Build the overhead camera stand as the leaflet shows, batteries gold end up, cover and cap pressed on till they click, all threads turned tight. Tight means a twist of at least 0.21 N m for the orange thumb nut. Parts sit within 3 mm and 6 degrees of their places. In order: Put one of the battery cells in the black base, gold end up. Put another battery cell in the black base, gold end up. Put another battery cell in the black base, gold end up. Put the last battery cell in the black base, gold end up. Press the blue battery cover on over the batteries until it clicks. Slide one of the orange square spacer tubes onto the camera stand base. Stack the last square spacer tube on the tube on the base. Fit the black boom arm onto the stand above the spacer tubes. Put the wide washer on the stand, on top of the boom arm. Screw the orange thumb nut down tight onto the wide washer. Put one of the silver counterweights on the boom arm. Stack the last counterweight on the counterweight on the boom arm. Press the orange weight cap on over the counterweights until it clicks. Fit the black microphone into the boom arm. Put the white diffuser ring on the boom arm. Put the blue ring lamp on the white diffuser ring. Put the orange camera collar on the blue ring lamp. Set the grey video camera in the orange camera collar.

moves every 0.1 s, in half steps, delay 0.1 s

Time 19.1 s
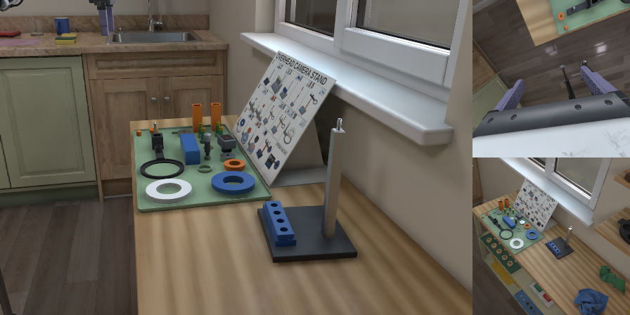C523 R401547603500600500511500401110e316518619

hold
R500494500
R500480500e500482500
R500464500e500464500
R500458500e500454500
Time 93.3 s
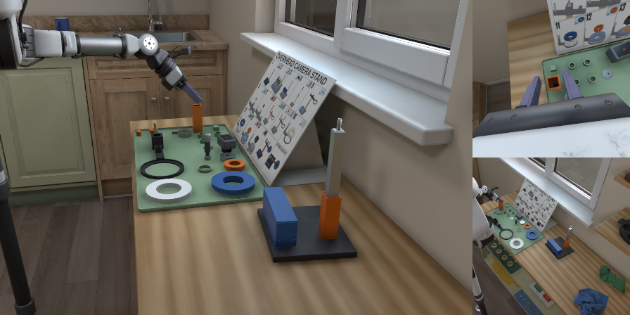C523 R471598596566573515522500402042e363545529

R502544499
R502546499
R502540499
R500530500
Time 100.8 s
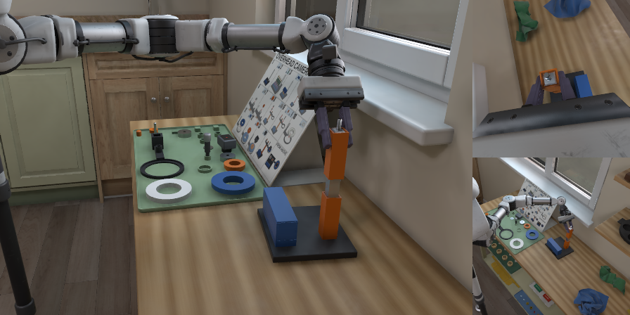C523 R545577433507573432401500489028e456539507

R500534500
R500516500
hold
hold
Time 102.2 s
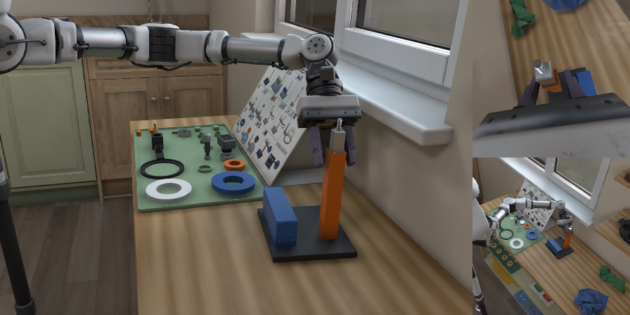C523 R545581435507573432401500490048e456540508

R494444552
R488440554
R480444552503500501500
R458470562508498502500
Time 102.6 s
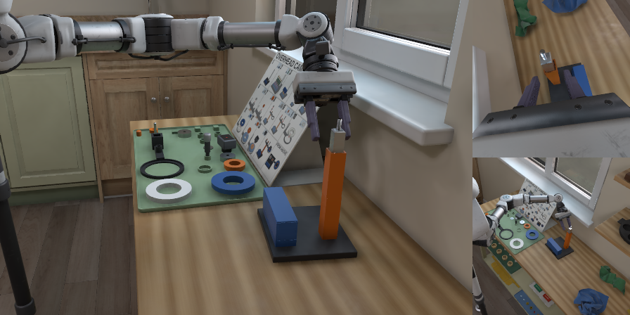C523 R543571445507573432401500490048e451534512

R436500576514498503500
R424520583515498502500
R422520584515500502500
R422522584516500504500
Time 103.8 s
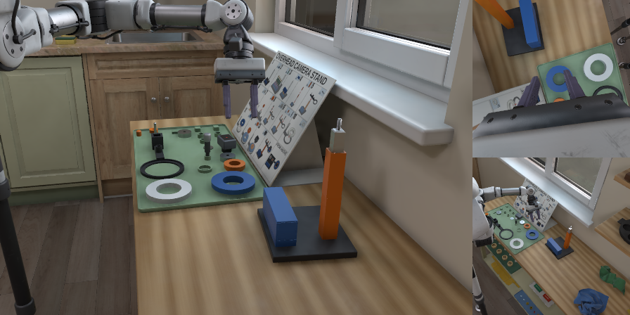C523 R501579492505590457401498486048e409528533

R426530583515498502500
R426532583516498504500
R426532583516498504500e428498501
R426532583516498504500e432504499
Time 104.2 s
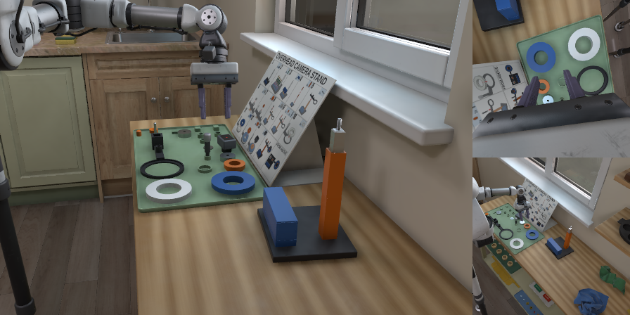C523 R484586511504595469401498484048e390526534

R426534583515498502500e432504496
R428534582517498501500
R426536583515498502500
R429532584515498502500
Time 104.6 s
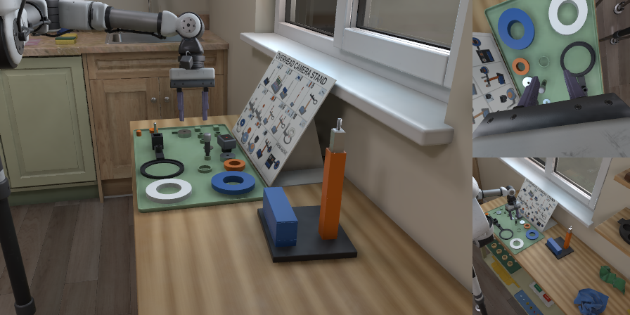C523 R469593528503598479402499482048e376526533

R427534585515498502500
R428534582517498501500
R426534583518498503500
R430534581517498501500
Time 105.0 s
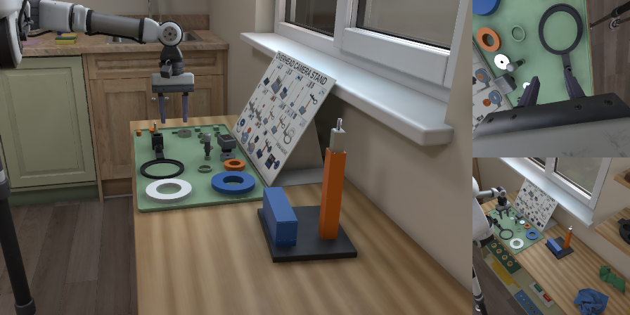C523 R454600544501599490402500481048e365526530

R435534574515498502500
R452536552510498501500
R473536530505500501500
R491526512503500501500
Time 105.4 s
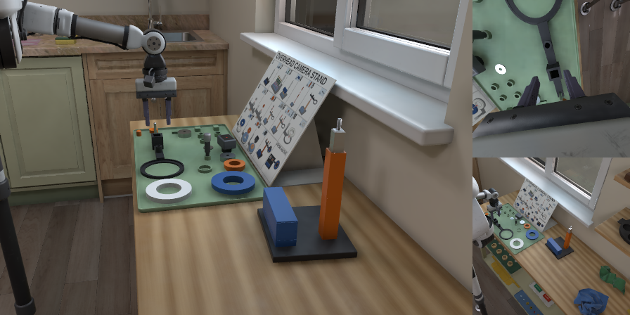C523 R443606557500600499402500479048e359527529

hold
hold
hold
R502514499
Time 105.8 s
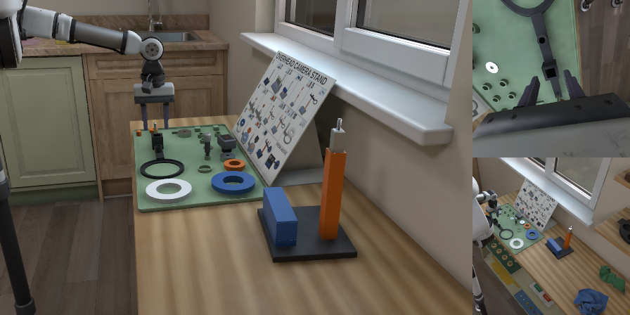C523 R442610558500600500402500479048e359528528

R502530499500498500500
R502544499500496500500
R500548500
R500542500e508528502
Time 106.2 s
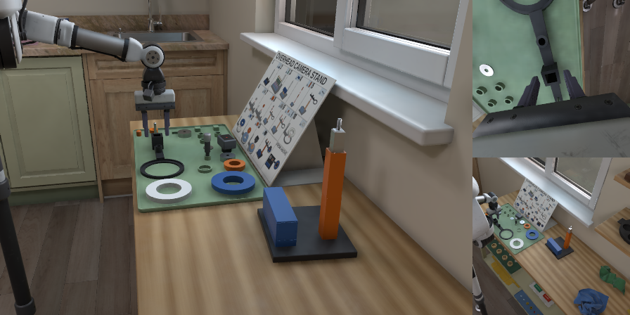C523 R442616558500600500403500478048e360531529

R500530500e505522501
R500514500500500500500e505514501
R500504500
hold
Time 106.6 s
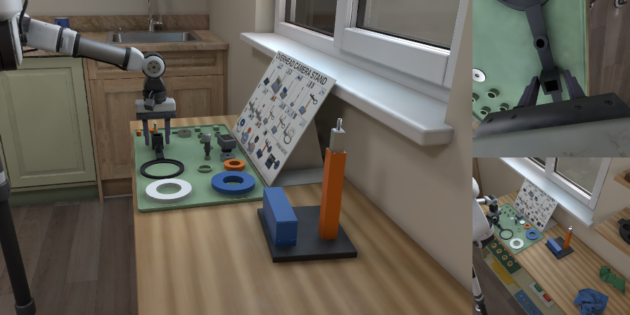C523 R442621558500600500403500478048e361535529

hold
R500500500500500500460
R500500500500500500460
R500500500500500500460
hold
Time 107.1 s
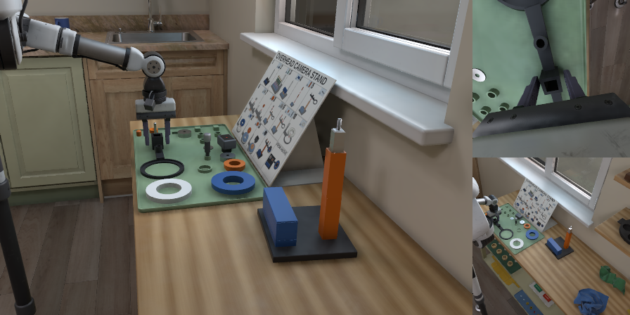C523 R442621558500600500403500478044e361535529

R500500500500500500463
hold
R500498500
R500480500
R500458500
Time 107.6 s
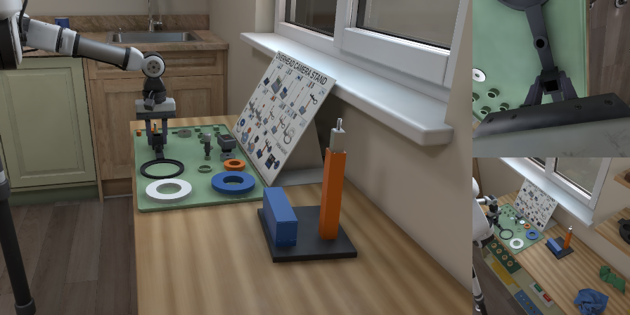C523 R442620558500600500403500478032e361535529

R502428499
R506406494
R512394486
R521394476
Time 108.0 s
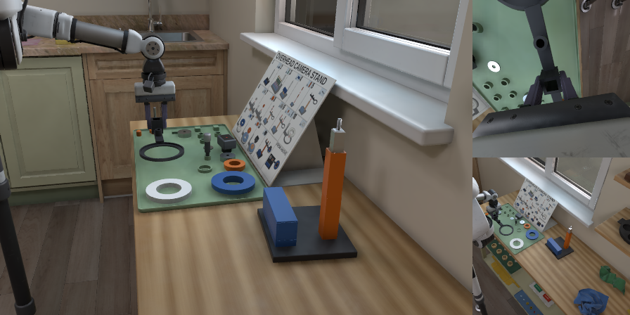C523 R443603557500600500403500478032e359525528

R529398466
R539404456498502501500
R549414445
R555426439500502500500
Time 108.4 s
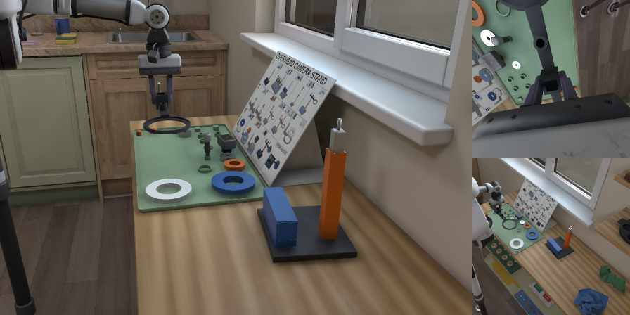C523 R451584549500600500402500478032e363515528

R561438431500502500500e546470507
R565446426e552478509
R568454422e559480509
R570460421499502498500e567478507
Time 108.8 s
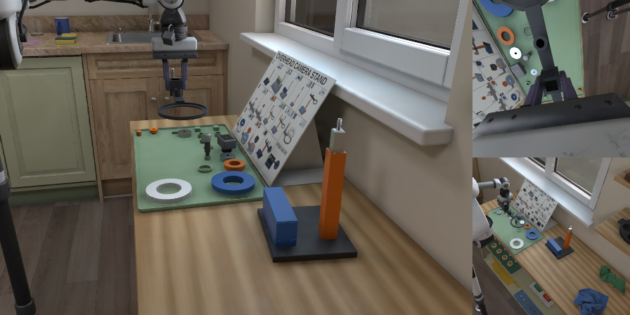C523 R464572534499600500402499479032e373509530

R570464421499504498500e570476505
R571464420
R571464420500502500500
R570464419500502500500
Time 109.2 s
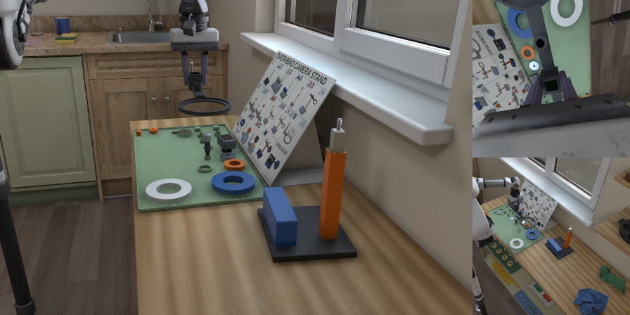C523 R478565518500600500402500481032e389504531

R570466419500504500500
R570468419
R570470419
R569472417499502498500
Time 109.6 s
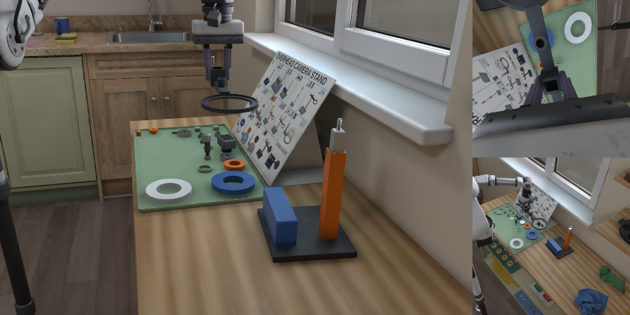C523 R491560504499600500402499482032e402500529

R570474414e590506479
R570476414499502498500e594524479
R570478414e595518471
R570480414500504500500
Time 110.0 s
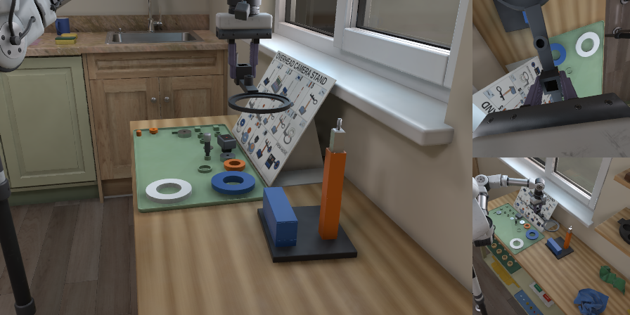C523 R507554484500600500401500484032e425501523

R569480412
R569482412
R569484412499502498500
R569486412
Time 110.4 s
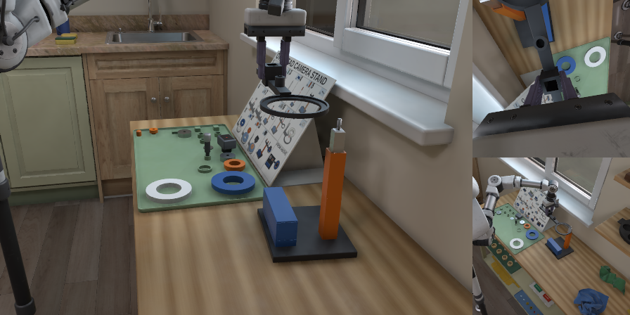C523 R521551467499600500401499485032e443499512

R568486411499504498500
R568486411
R568486411
R565490414499502498500
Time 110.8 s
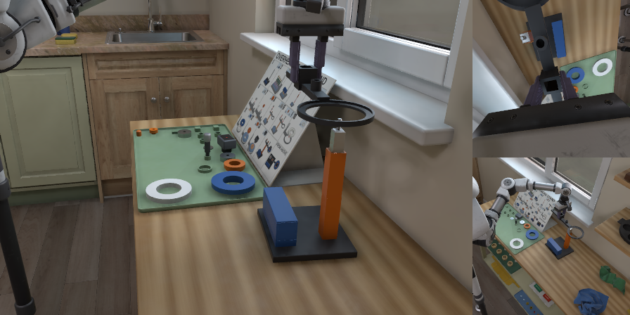C523 R533549451500600500401500487032e455499501

R559504423
R549522438499502498500
R530538464
R512542486
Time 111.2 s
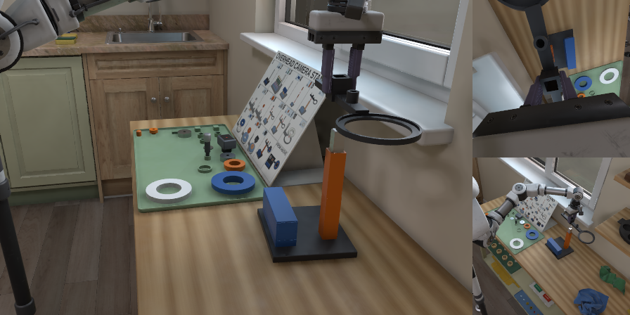C523 R544551436500600499401500488032e467501485

R501528502
R499510503
hold
hold
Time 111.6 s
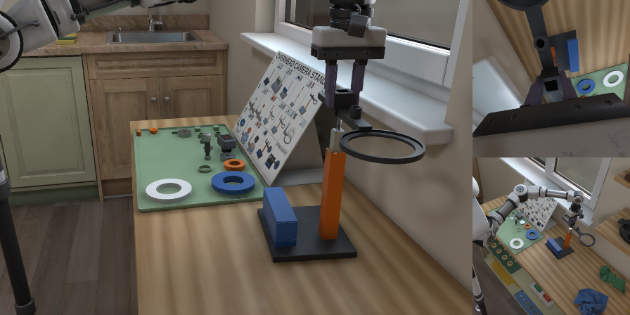C523 R545556436500600499401500488032e468504484

R499512498
R498526497
R498534497
R498530497
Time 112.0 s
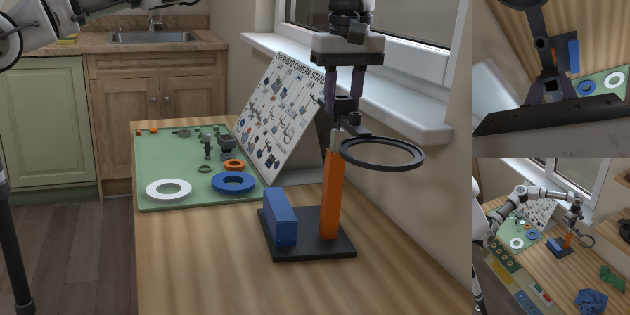C523 R545560435500600499401500488032e469506485

R499524498498502501500
R499520498
R500526500
R500538500
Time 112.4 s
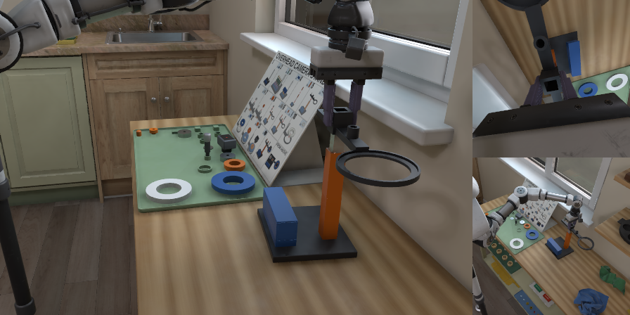C523 R545565435500600499401500489032e469508485

R500544500
R499540498
R499522498
hold
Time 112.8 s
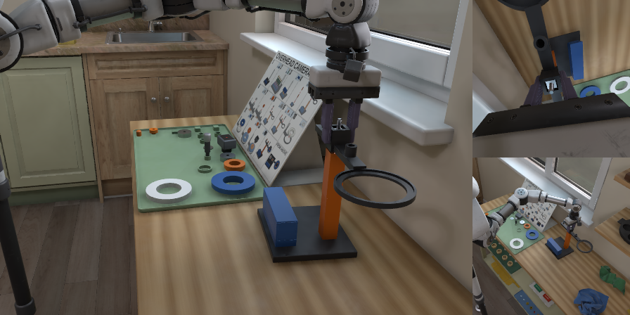C523 R545573435500600499401500489032e470511486

hold
R500500500500500500516
hold
hold
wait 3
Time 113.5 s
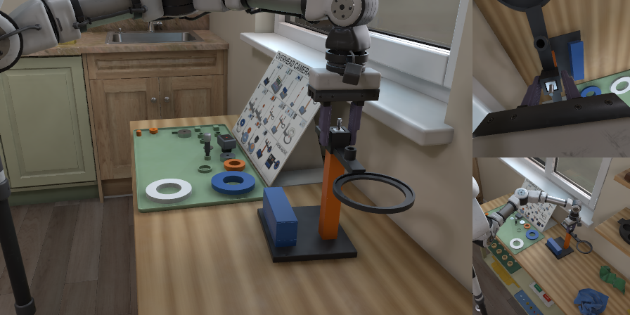C523 R545573435500600499401500489048e470512486

R500498500
R500480500
R500460500
R498438504500498500500
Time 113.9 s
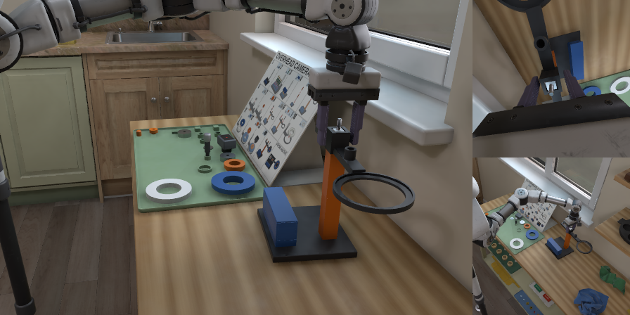C523 R545572435500600499401500489048e470511486

R491426512500498500491
R476426538500496500500e475470529
R461436563500496500500e459470552
R449452582501494502500
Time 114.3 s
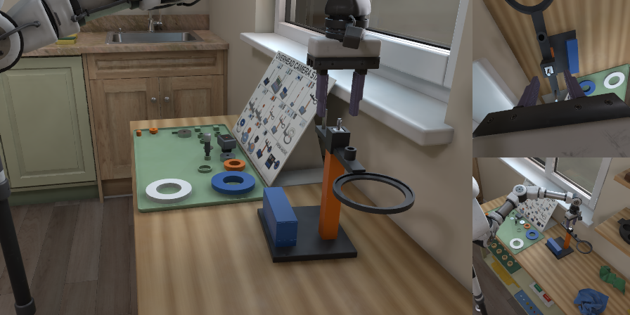C523 R543558438500600499401500488048e467505488

R444464589501494502500
R441480593501494502500
R442490595498492501500
R443500597498492501500
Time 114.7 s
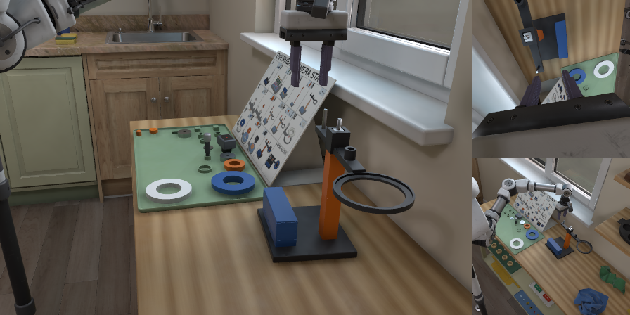C523 R530550457500600500401500483039e450499506

R446510597501492502500
R448520596501494502500
R451530594501494502500
R453540593500494500500e432524550
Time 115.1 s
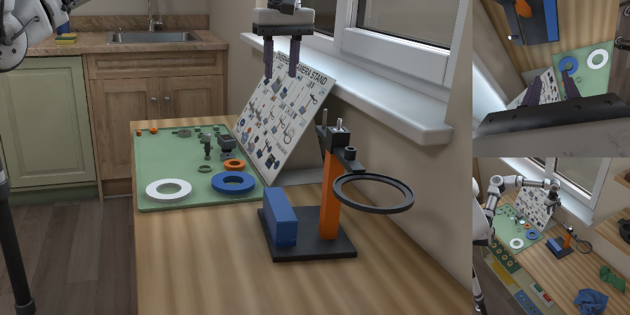C523 R519553477500600499402500478039e436500517

R454546590500492500500e436530545
R457552588500492500500
R459554587501494502500
R459556587501494502500
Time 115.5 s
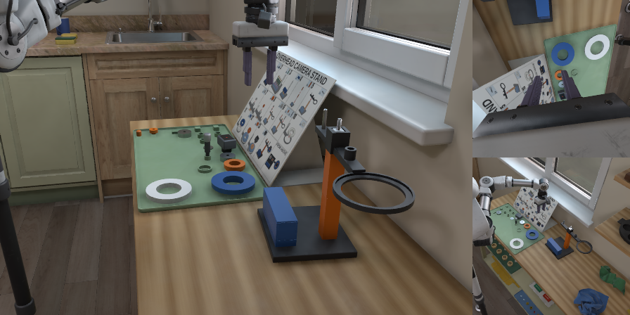C523 R511561493500600499404500474039e426504524

R460556589500494500500
R460556589500494500500
R459556587500494500500
R459556587500494500500
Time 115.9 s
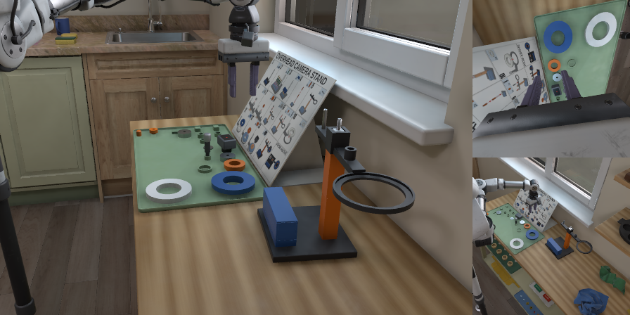C523 R503572511500600499405500470039e414510529

R459556587500492500500
R459556587501492502500
R459556587501494502500
R459556587502494499500
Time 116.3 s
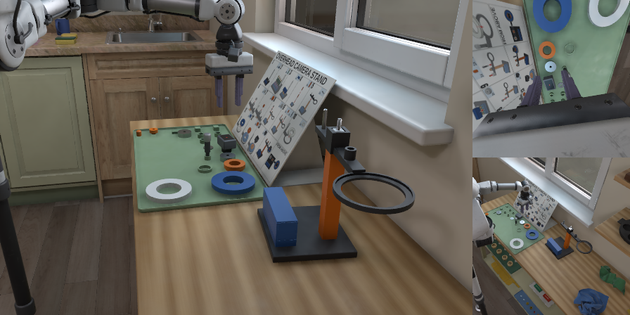C523 R493585531499600499407499464039e403517533

R459556587502494499500
R459556587500494500500
R462558585500494500500
R465566574500494500500
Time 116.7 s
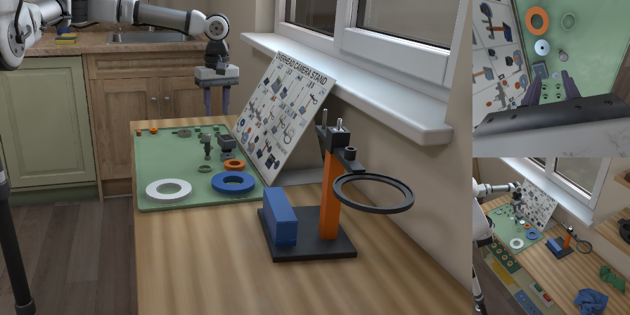C523 R485597548499600499408499461039e397524534

R472570559
R484566535503498501500
R493552516502498499500e500534500
R499530503
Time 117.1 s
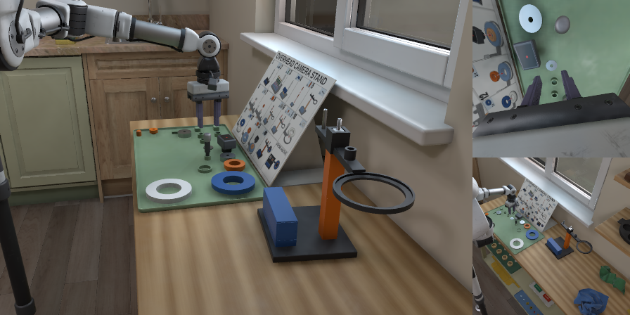C523 R480610559499600500409499458039e396531534

hold
hold
R500500500
hold
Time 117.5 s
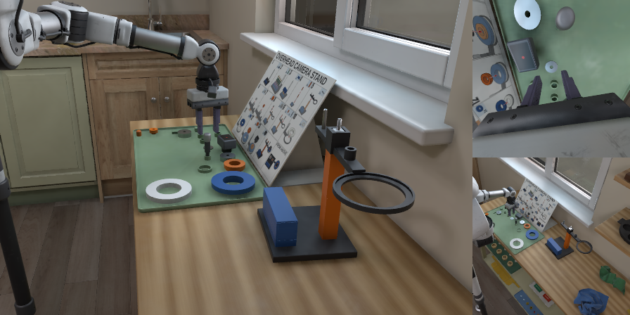C523 R480612559500600500409500458039e395533534

R500508500
R501522497501502502500
R501536495
R501546495500502500500
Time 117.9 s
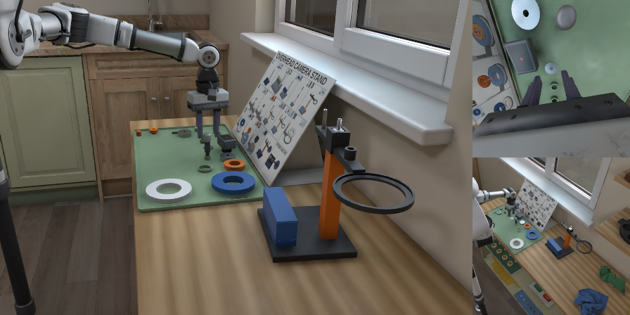C523 R480616558499600500409499459039e396534534

R499546498500502500500
R499538498
R500522500
hold
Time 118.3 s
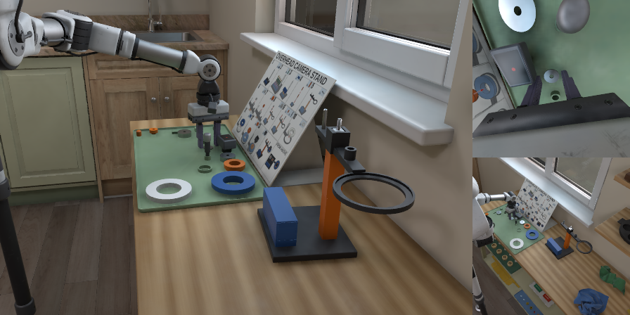C523 R480624558499600500409499460039e397538534

R500502500
hold
R500500500500500500461
hold
hold
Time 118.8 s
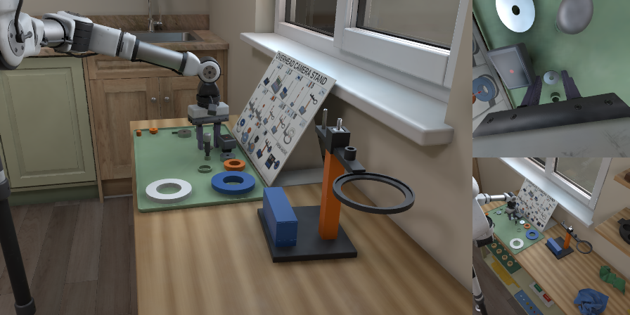C523 R480624558499600500408499460031e397538534

hold
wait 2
R500490500
R500472500
R501444497
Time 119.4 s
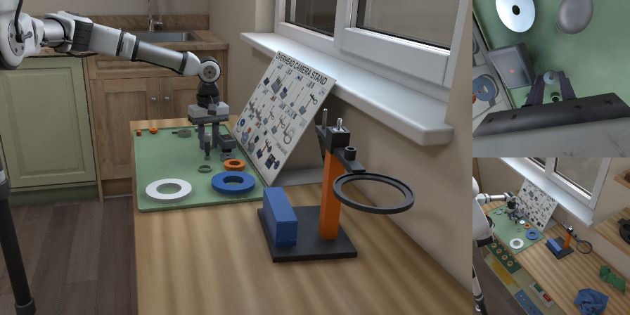C523 R480623558499600500408499460029e397537534

R502420492
R509404483
R516400467500502500500
R524406451500504500500
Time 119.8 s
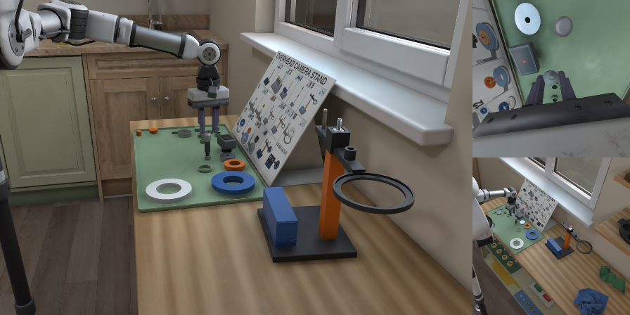C523 R481609557499600500409500460029e396530534

R530416438500506500500
R537430425498506501500
R540440415498506501500
R543448412498506501500e535476493
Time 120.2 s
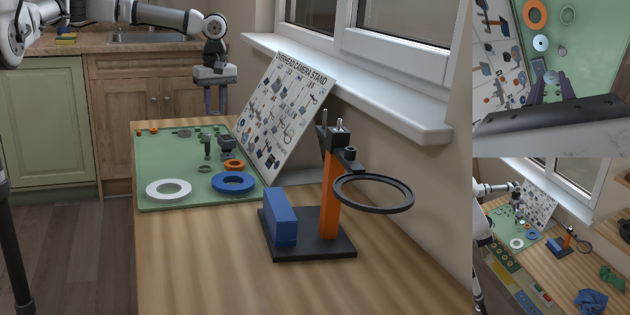C523 R488590542499600500407500463029e399518534

R545448411500508500500e537478492
R542450410500508500500
R542450410500506500500
R545452411498506501500
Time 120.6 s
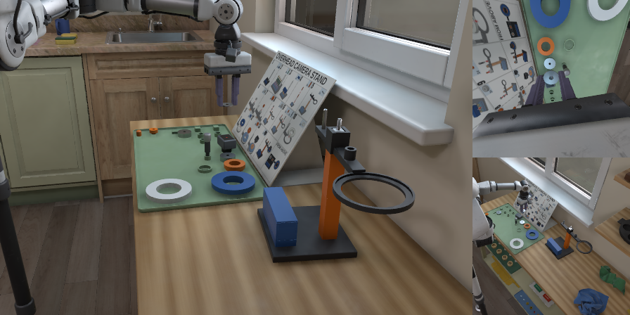C523 R496580524499600501405500468029e408513532

R545454408497506499500
R546454410499506498500
R545456408500506500500
R548458409500508500500
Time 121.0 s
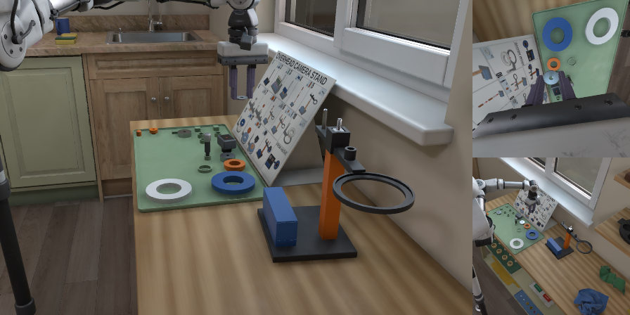C523 R506570506500600500404500472029e420508527

R550460408500508500500
R548462409500506500500
R549464406499506498500
R551466407499506498500
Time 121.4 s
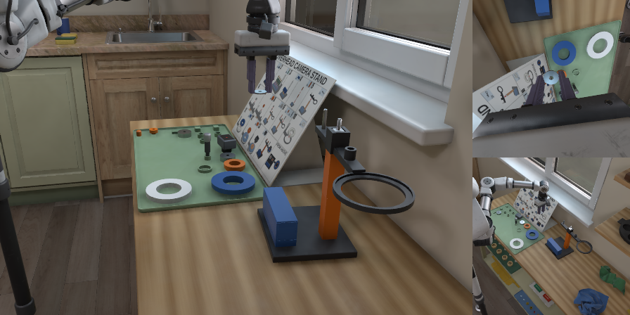C523 R514563490499600500403499476029e430505522

R551468407500508500500
R551470407500508500500
R553472405499506498500e572498441
R553474405499506498500
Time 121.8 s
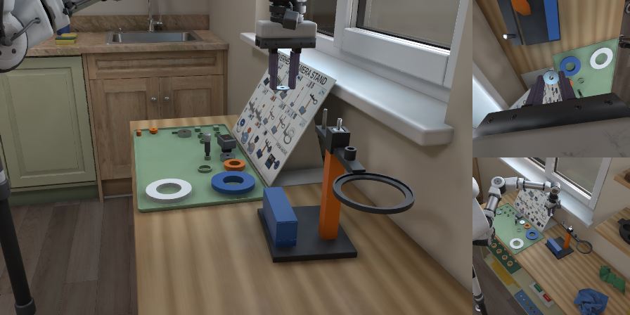C523 R525557471499600500402499481029e444502512

R553474405500506500500
R553474405500508500500
R555474404
R550486412499506498500
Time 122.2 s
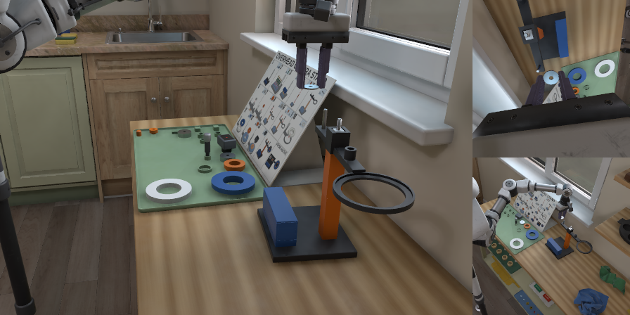C523 R537551449499600500401499486029e462501494

R544504422499506498500
R531526447
R514540473
R503538493
